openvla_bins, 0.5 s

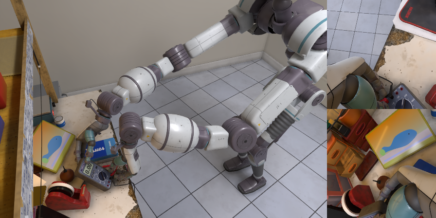R -316 205 1020, 2 90 -43, -74 31 60, 25, tips 22 34 153, 29 79 154, 6 80 154. L -198 258 1048, -69 47 55, -68 -67 -29, 12, tips 21 -42 154, 30 -75 155, 6 -74 154. Camera 945, 0 -74 -67

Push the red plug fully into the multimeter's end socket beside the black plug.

128 128 128 128 128 128 22 128 128 128 128 128 128 128 128 128 129 127 127 128 128 128 21 128 126 128 128 131 128 128 128 128
